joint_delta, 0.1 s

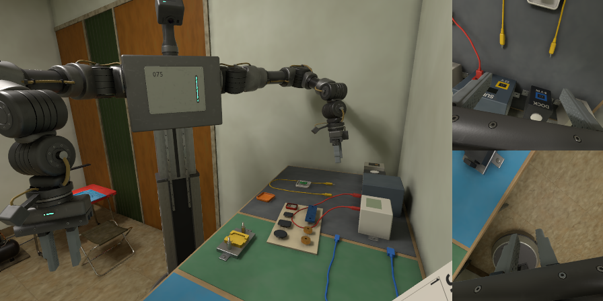R joints 89 39 -105 94 -71 -6 147, 552 -310 986, 8 0 -100, -5 -100 0, 27. L joints 71 101 -92 108 -59 -6 135, 299 646 1001, 18 4 -98, -64 77 -9, 110. Torso joints 865. Base. Camera 1020 -136 1284, -91 33 -23, 35 94 -4

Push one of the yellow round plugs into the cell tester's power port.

R500500500499500500499500 L478501488492488500516500 B500500500
